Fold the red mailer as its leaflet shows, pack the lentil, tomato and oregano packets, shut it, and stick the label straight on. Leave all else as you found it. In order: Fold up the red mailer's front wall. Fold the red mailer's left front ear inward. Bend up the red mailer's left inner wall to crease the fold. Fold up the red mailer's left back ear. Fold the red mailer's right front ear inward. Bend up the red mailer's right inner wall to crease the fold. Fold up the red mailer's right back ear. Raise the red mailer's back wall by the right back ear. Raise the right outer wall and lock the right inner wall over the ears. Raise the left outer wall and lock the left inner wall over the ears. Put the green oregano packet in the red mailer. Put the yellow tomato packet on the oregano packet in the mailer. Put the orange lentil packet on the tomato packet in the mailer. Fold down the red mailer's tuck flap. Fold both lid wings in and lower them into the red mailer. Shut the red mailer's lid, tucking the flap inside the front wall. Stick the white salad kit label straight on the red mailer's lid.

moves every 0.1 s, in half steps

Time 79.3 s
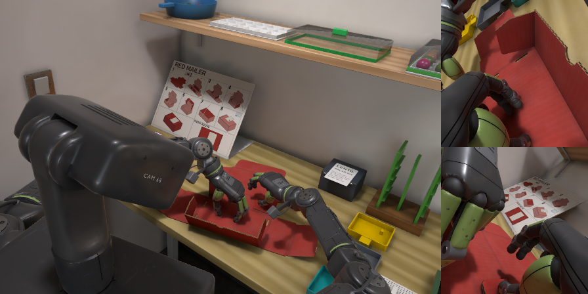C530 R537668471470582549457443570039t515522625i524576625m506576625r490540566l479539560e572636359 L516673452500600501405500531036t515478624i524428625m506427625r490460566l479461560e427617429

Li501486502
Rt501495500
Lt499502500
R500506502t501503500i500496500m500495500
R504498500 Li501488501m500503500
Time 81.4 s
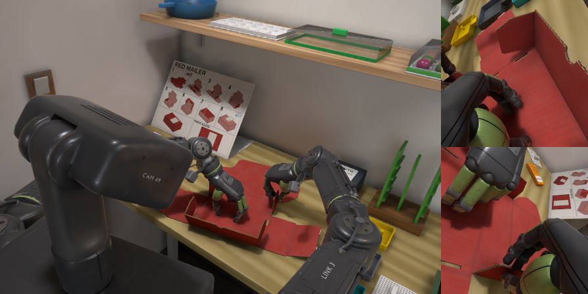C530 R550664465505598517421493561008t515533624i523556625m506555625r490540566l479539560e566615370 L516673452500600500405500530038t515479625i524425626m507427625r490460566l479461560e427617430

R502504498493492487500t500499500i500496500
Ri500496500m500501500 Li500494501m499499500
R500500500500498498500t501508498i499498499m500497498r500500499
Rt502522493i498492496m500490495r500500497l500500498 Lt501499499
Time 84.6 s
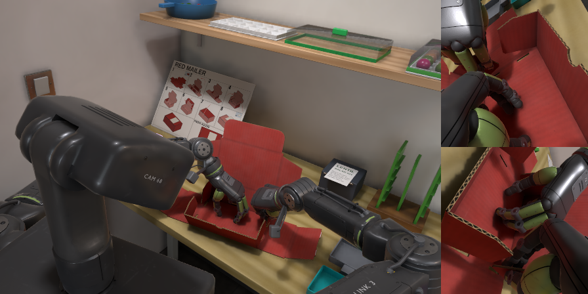C530 R542667445527588540418499557000t513538623i523549625m506551623r490543556l478542551e584607349 L516673451500600500405500531037t514479624i524427625m506427625r490460566l479461560e427617429

R491528481
R491528481t510532483i496484491m499488494
R493522485
R495518488 Li498497502
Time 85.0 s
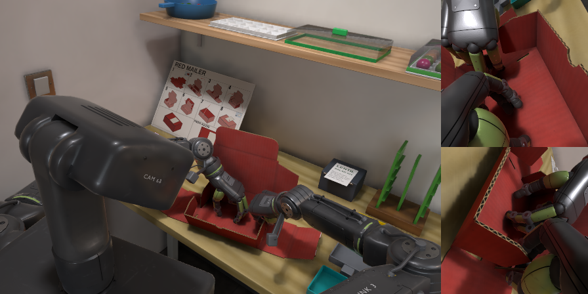C530 R541670443527587540418499557000t510538623i522548624m502552623r490543556l478542551e585609348 L516673451500600500405500531037t514479624i524427625m506427625r490460566l479461560e428617429

Rt514533483i496485492m503489495 Lm500500502
Lt501501500
Lt501500500
hold
Lm501499501
R497516492t515533483i495484491 Li499496500
R498518496 Lm501499500
R498520498 L490536505i498496500
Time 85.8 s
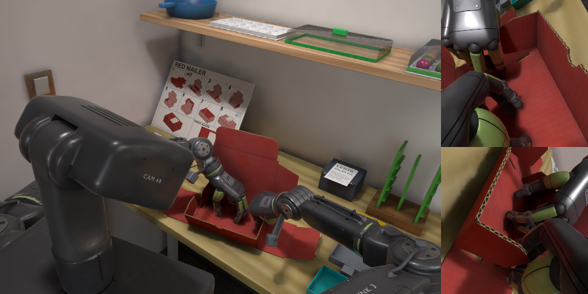C530 R541670443527587541418499557000t511538623i523548624m502552623r490543556l478542551e585609348 L517673451501600500405500531037t515479624i524428626m506428625r490460566l479461560e427617429

R500520498 L490530505i498496501m501499501
R500520498 L490516505i498496501
Rt516533482 L490498505
L492472503
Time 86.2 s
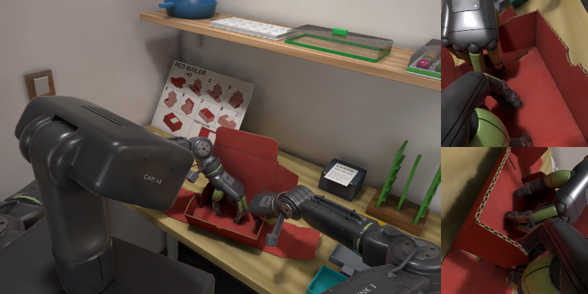C530 R541670443527587540418499557000t511538623i523548624m502551623r490543556l478542551e585609348 L516672452498600501405498531039t515479624i522424626m507426626r490460566l479461560e427617430

L494442500i500501500e498458504
R500520496 L487418493500500500500i501503499m499501499
L475416490498500498500i502504499
L457430491492496497500
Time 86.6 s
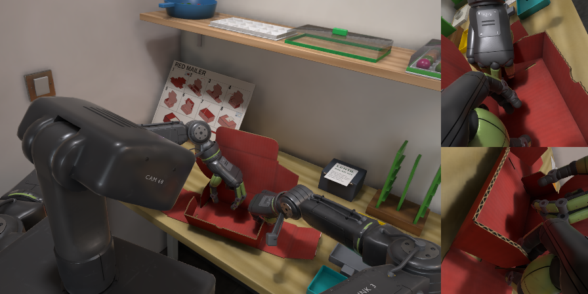C530 R541670443527587540418499557000t512538623i523548624m502551623r490543556l478542551e585609348 L513658451498600501405498531037t515479624i523426625m506427626r490460566l479461560e423608430

Rt516534482i495483491 L438448495488488499500
L424464502482482501500
L421476506480480502500e430490495
Ri495482490 L433496505484482505500
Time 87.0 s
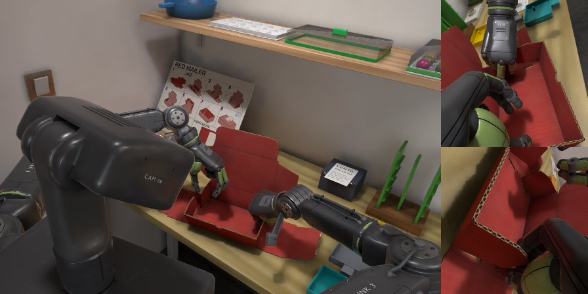C530 R541670443527587540418499557000t512537623i523548624m502551623r490543556l478542551e585609348 L498649450498599489402500520037t515479624i524427625m506427625r490460566l479461560e408605430

L454510504488486503500
L476520502
L494518500
L500512500
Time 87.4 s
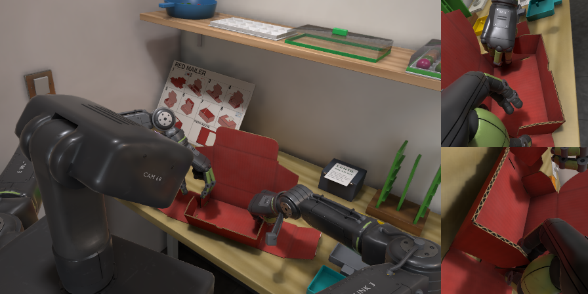C530 R541670443527587540418499557000t512538623i522548624m502551623r490543556l478542551e585608348 L491652451498599483401500513037t515479624i524427625m506427625r490460566l479461560e403607430

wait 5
L500498498
hold
Rt517534481i496481489 L498498500
hold
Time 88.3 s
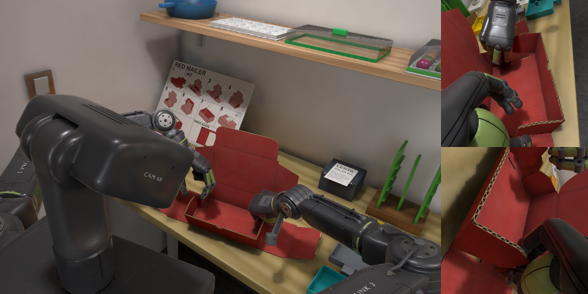C530 R541670443527587540418499557000t512538623i522548624m502551623r490543556l478542551e585608348 L491653451497599483401500514037t515479624i524427625m506427625r490460566l479461560e403607430

hold
L500504498t500495500i500505500m500505500
L500512496
L498522496i500505500m500505500
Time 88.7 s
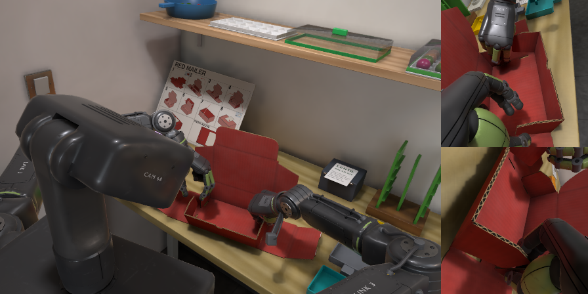C530 R541670444527587540418499557000t512537623i522548624m502551623r490543556l478542551e585608348 L491654451498599483401500514030t515476624i524431625m506431625r490460566l479461560e403608430

L496528496t500496500i500505500m500505500
L496530496t500496500i500505500m500505500
L498526496t500496500i500505500m500505500
L498518496t500495500i500505500m500505500
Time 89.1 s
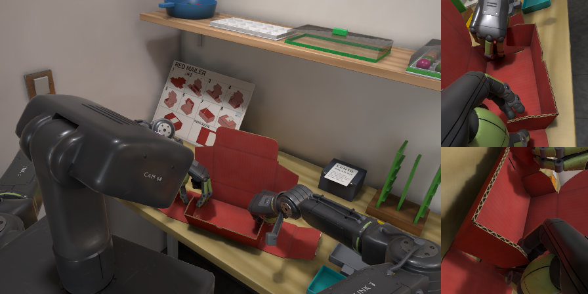C530 R541670444527587540418499557000t512537623i522548624m502551623r490543556l478542551e585608348 L490660450497599483401500513020t515472624i524437625m506437625r490460566l479461560e402611430

L500508498t500496500i500505500m500505500
Lt500496500i500505500m500505500
Lt499495500i500505500m500505500
Lt499495500i500505500m500505500
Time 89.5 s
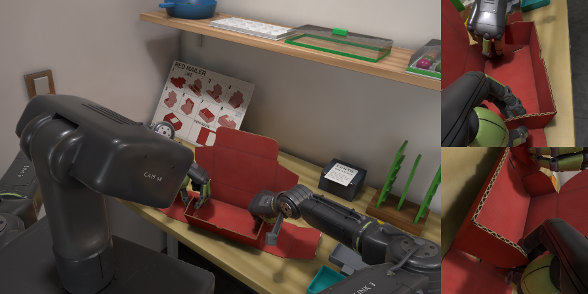C530 R541670444527587540418499557000t512537623i522548624m502551623r490543556l478542551e585608348 L490662450498599483401500514010t516467625i524442625m506442626r490460566l479461560e402612429

Lt500495500i500506500m500505500
L500500502t500495500i499506500m500505500
L502502504t500498499i499501499m500501499
L504506506t501494498i499501499m500503498r500500498l500500499
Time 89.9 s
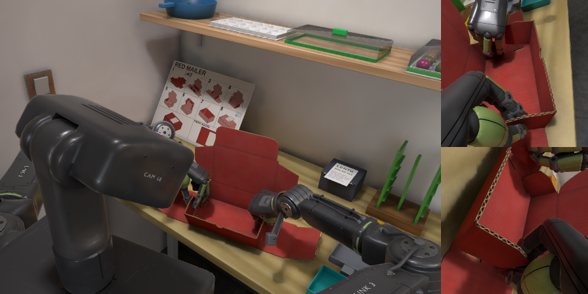C530 R541670444527587540418499557000t512537623i522548624m502551623r490543556l478542551e585608348 L491662451498599483401500514001t515464625i524449626m506446626r490460566l479461560e402612430

L505508510t501490496i499502498m500505497r500500497l500500497e514496503
L507508513l501500497e516496503
Re500510504 L507508513t501491497i499503499m499506497r500500497e514504503
L505508512r500500497l501499497
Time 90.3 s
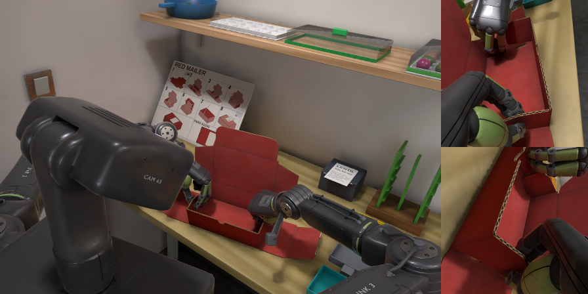C530 R541670444527587540418499557000t512537623i522548624m502551623r490543556l478542551e585609348 L492664453497599483401500514000t515462624i523449625m507445626r491460563l479461557e405612430

L505510510m499507496
L503508508r500500497
L502506504r499500497l500500498
L502504502
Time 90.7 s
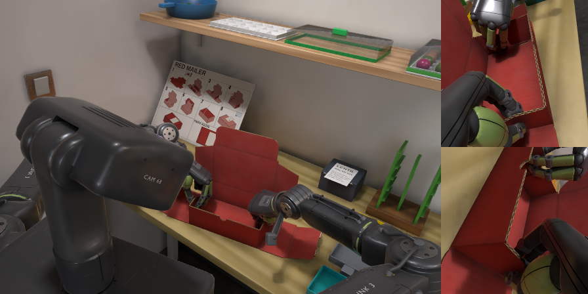C530 R541670444527587540418499557000t512537623i522548624m502551623r490543556l478542551e585609348 L492665455498599483401500514000t515462624i523449625m507446626r491460560l479460554e406613430

Lr500499497l500500498
hold
hold
R502518494494502502500 Lr499499499l500499499
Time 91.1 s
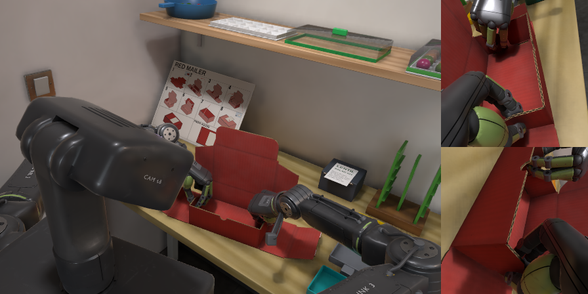C530 R541670444527587540418499557000t512537623i522548624m502551623r490543556l478542551e585609348 L493666455498599483401500514000t515462624i523449625m507446626r491459557l479460552e407613430

R502514496
R504510498490500503500
R506506498488500503500 Lr500498499l500499499
R506504498490500503500
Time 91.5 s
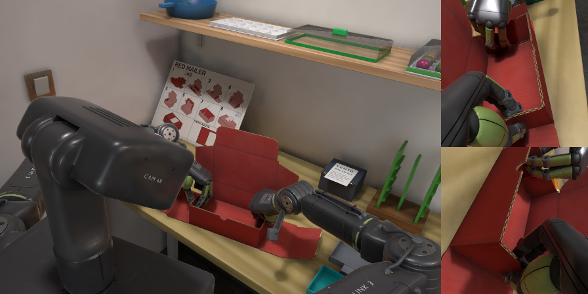C530 R541670444525590535418501557000t513537623i522548624m502551623r490543556l478542551e584608349 L493666455498599483401500514000t515462624i523449625m507446626r490458556l478458551e407613430

R504502498 L500498498
R504504498496502502500
hold
hold
R502506496
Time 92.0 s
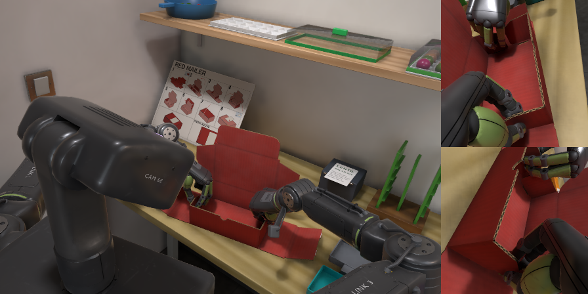C530 R541670444524591534418501557000t513537623i522548624m502551623r490543556l478542551e584608349 L493666455498599483401500514000t515462624i523449625m507446625r490457556l478458551e406613430

hold
R502504498496500500500
R502504498494500502500
R504502498492502503500
R504502498490502503500 L500500498
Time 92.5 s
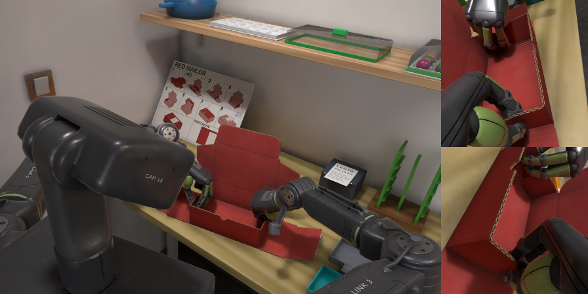C530 R541669444523592531418501557000t513538623i522548624m502551623r490543556l478542551e584608350 L493666455498599483401500514000t515462624i523449625m507446625r490457556l478458551e406613430

R504502498492500501500 L500504498
R502502498494500502500 L500508498
R502504498 L502514498
L502518496
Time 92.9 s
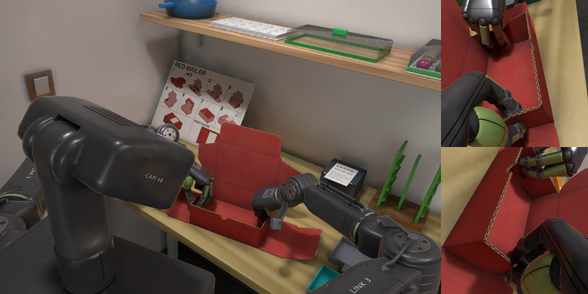C530 R541669444522593528418502557000t514538623i522548624m502551623r490543556l478542551e583608351 L493667456498599483401500513000t514461624i523449625m507446625r490457556l478458551e407614430

L500520496
L498522496
L498526498498502502500
L498526498
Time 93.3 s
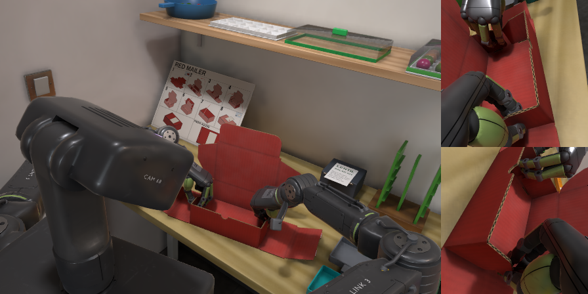C530 R541669444522593528418502557000t514538623i522549624m502551623r490543556l478542551e583608351 L493668456499599484401501514000t514462624i523450625m506447624r490457556l478458550e407615430

L498526498t502490497m499504499
hold
hold
Rt508519493i498490495m502494498 L498524498t503480493i499507497m500510496r500500501l500500502
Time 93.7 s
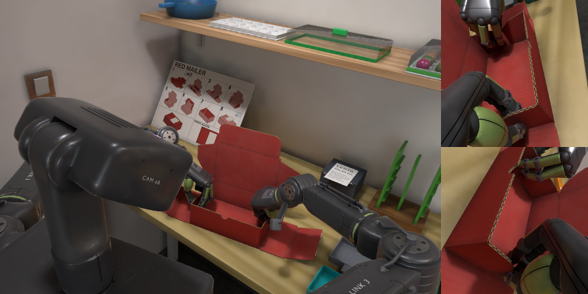C530 R541669444522593528418502557000t514538623i522549624m502551623r490543556l478542551e583609351 L493668456499599485401502514000t514462624i523450624m506446625r490457556l478458550e407615430

Rt499500500i500499500m500499500 Lt506467484i497514493m499516491r500501502
Rt500498500i500502500m499502500 Lt507460477i496518491m498520488r500500501
Rt500496500i500504500m499504500 Ll500500501
Rt502491500i500515501m499513501r500499502l500499501 Lt508460476r500499500
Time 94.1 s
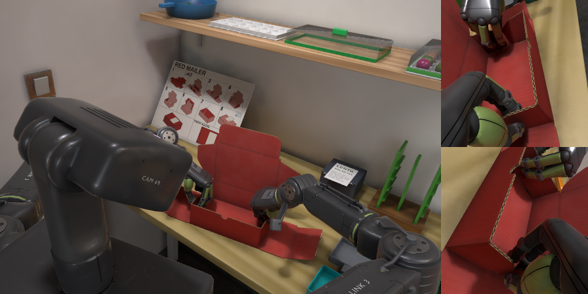C530 R541669444522594528418503557002t513534624i522551624m502553623r490543556l478542551e583609351 L493668455500599485401502514000t513460623i523451624m507447625r490457556l478459551e407615430

Rt502477500i500526501m500528501r500497503l501498505 Li496517490
Rt502469500i500530501m500532501r500498506l500499503 Ll500499500
Rt501474500i501529500m502528501r500499504l501498505
Rt500485500i501520499m504517500r500500503l500500503
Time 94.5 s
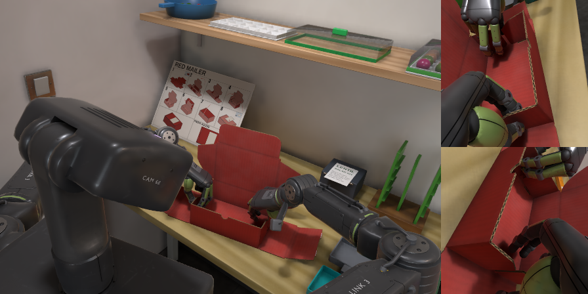C530 R542670444522594527418503557063t515506624i523582626m502585625r490540561l478540555e583609351 L493668456500599485401502514000t513460623i523451624m507447625r490457556l478458550e407615430

Rm504508500r500500502
Rm503503500r500500502l500500502
Ri500501500r500500502
Rr500500502
R500498500r500500502l501500501 L498522498
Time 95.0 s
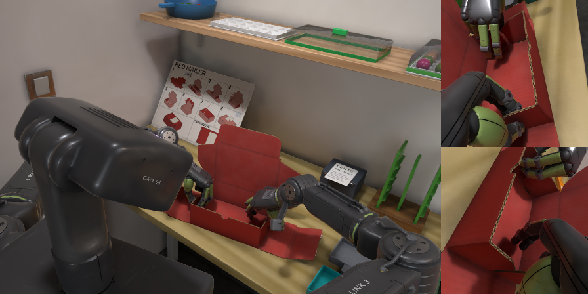C530 R541669444522594527418503557078t515500624i523593625m506593625r490540564l478540558e583609351 L493668456500599485401502514000t513460623i523451624m507447625r490457556l478458550e407615430

R500496500r500500502
R502496500
R502492496506502498500l500499501
R501486492512506495500e509478485
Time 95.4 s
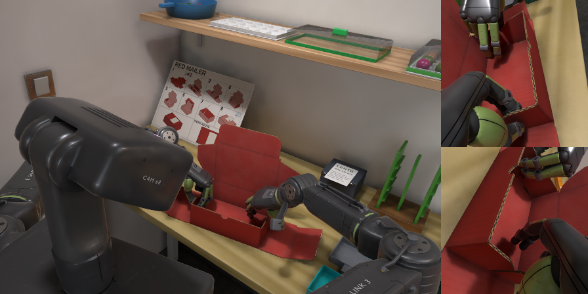C530 R542668444523593529418502558078t515500624i523593625m506593625r490540566l479540559e583608350 L493668456500599485401502514000t513460623i523451624m507447625r490457556l478458550e407615430

R497480486515506493500
R493474483515504493500
R491470483510504495500
R491462483
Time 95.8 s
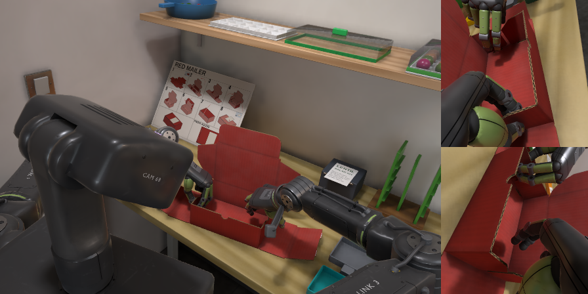C530 R541663441528588537421500561078t515500624i523593625m506593625r490540566l479539560e586603346 L493668456500599485401502514000t513460623i523451624m507447625r490457556l478458550e407615430

R500458480500502506500
R518458473497502516500
R547458464494506530500
R576460458491510543500
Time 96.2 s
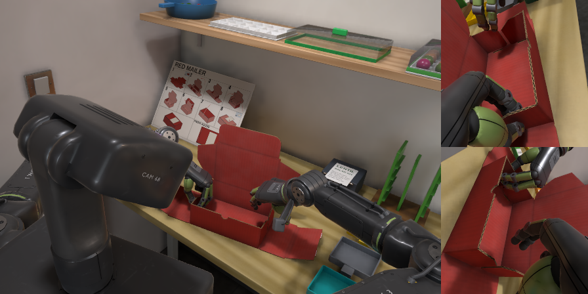C530 R544654435519592535423492563078t515500624i523593625m506593625r490540566l479539560e590602337 L493668456500599485401502514000t513460623i523450624m507447625r490457556l478458550e407615430

R593468463496512554500
R602478478507512559500
R605494494515514559500
R600508506518514556500
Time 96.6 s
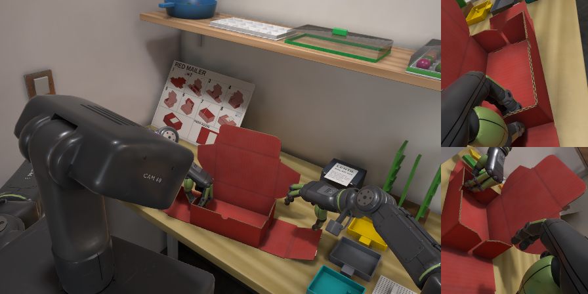C530 R564649429483591539439460568078t515500624i523593625m506593625r490540566l479539560e594614321 L493668455499599485401502514000t513460623i523451624m507447625r490457556l478458550e407615430

R580528508517512541500
R546546506510508523500e492562495
R520550504505504508500e490554499
R506542502e492538501
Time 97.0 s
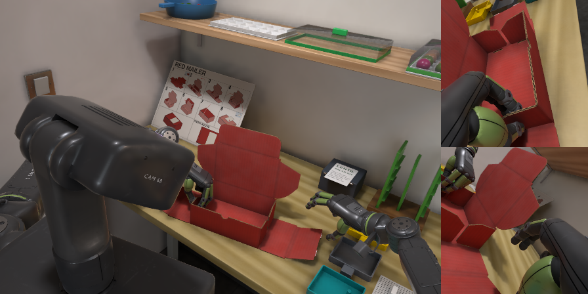C530 R575657430468582548454443567078t515500624i523593625m506593625r490540566l479539560e593627319 L493668455499599485401502514000t513460623i523451624m507447625r490457556l478458550e407615430

R502524500500500500500e494524502
R498510500
hold
hold
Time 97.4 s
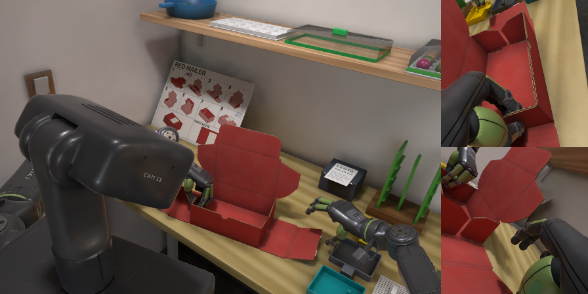C530 R576660430468582548454442567078t515500624i523593625m506593625r490540566l479539560e592630319 L493668455499599485401502514000t513460623i523451624m507447625r490457556l478458550e407615430

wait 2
R502500502
R504500502
R504500500
R502500500
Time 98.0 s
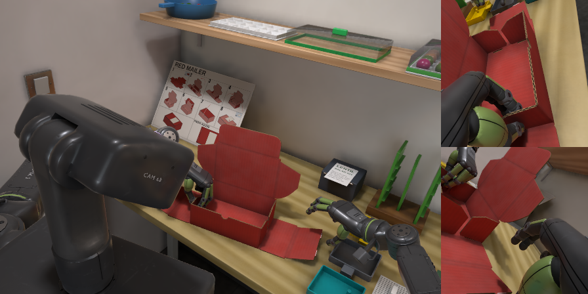C530 R576660430468582548454442567078t515500624i523593625m506593625r490540566l479539560e592630319 L493668455499599485401502514000t513460623i523451624m507447625r490457556l478458550e407615430

hold
hold
R496508504
R492518505
R485528509498498502500
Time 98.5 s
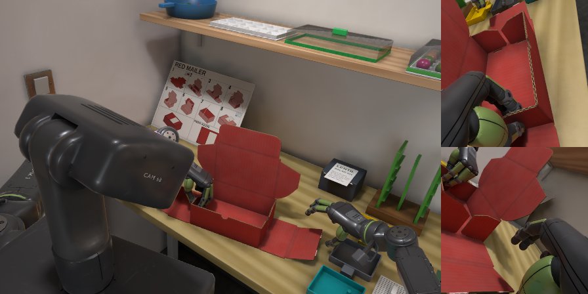C530 R576662430468582548454443567078t515500624i523593625m506593625r490540566l479539560e592631320 L493668455499599485401502514000t513460623i523451624m507447625r490457556l478458550e407615430

R481530511
R471522514
R465508513
R461496505
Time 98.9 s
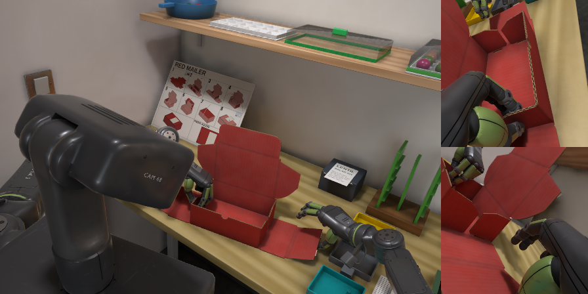C530 R570667433467582547453443567079t515500624i523593625m506593625r490540566l479539560e591634322 L493668455499599485401502514000t513460623i523451624m507447625r490457556l478458550e407615430

R464488497
R465478489
R467470483502502500500
R467462483504504502500t502501500e510478473
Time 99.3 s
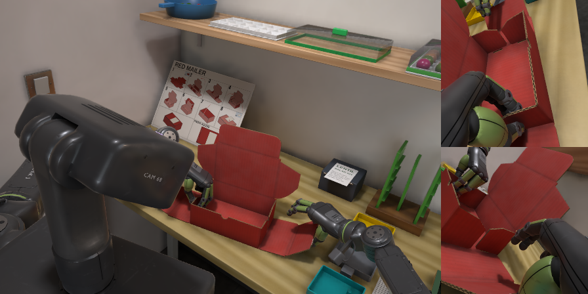C530 R563662431467582547454442567079t514500624i523593625m506593625r490540566l479539560e592631319 L493668455499599485401502514000t513460623i523451624m507447625r490457556l478458550e407615430

R467460487504506504500e510474477
R466458493506510504500t502501501
R466460497506514502500
R468470502504516502500
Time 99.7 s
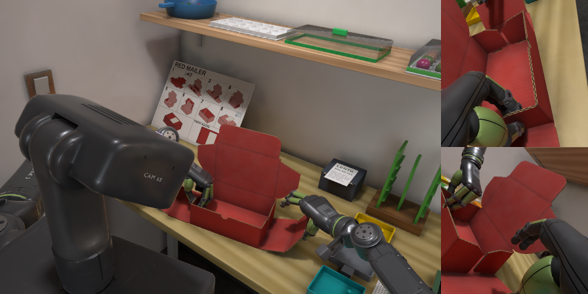C530 R556654429469579553460439568080t514499624i523593625m506593625r490540566l479539560e594626314 L493668455499599485401502514000t513460623i523451624m507447625r490457556l478458550e407615430

R469478508504520502500
R471480508506522504500t503503500
R465484509506516506500t504503500
R465492509504510504500t505503500
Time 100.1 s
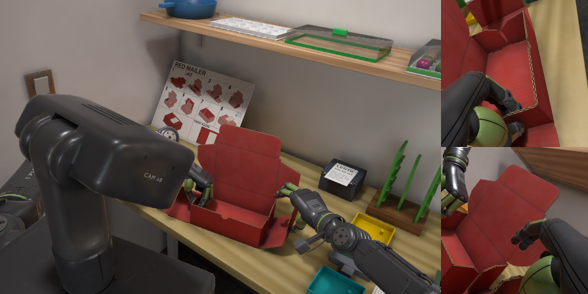C530 R550649431475576560471435570078t512501624i523593625m506593625r490540566l479539560e595614316 L493668455499599485401501514000t513460623i523451624m507447625r490457556l478458550e407615430

R484498505502510502500t506501500e494412532
R502502500500512500500e490424523
R500502502500512500500t507499500
R494500506500512500500t507498501
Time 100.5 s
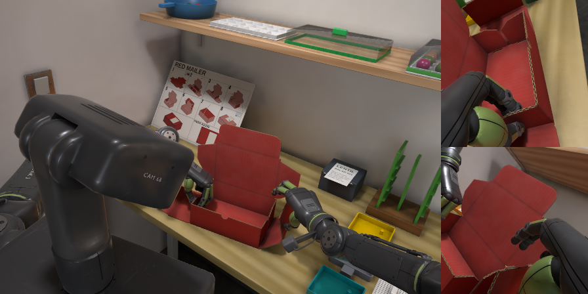C530 R548648431479575563477434571076t514503624i523593625m506593625r490540566l479539560e593597321 L493668455499599485401501514000t513460623i523451624m507447625r490457556l478458550e407615430

R494502506498512500500t506498501
R492502505500512500500t507497500
R489502507500512500500t507497500
R489504507500512500500
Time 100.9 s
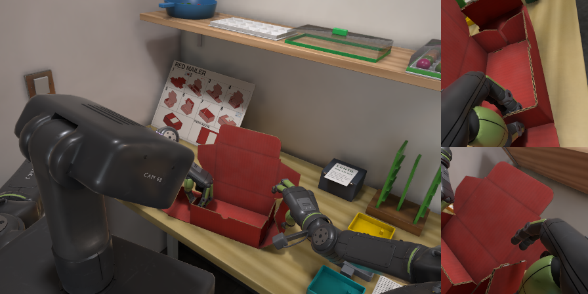C530 R547647432484574565483433573077t514502625i523593625m506593625r490540566l479539560e591591325 L493668455499599485401501514000t513460623i523451624m507447625r490457556l478458550e407615430

R483506509500522500500t507497500
R477510512500534500500e478482554
R479514510498530500500e484498545
R488514505498516500500e492510527
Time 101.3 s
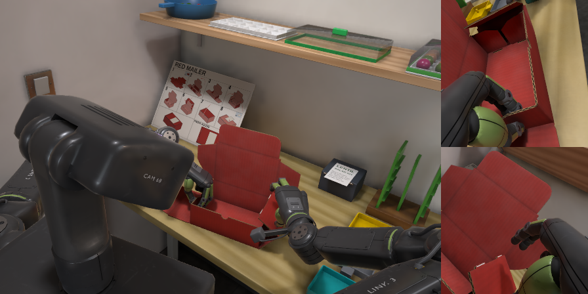C530 R545647434496574567496433574076t515502625i523593625m506593625r490540566l479539560e588587334 L493668455499599485401502514000t513460623i523451624m507447625r490457556l478458550e407615430

R494508504500506500500t507496499e499510512
Rt506495499e502508504
hold
Rt504495500
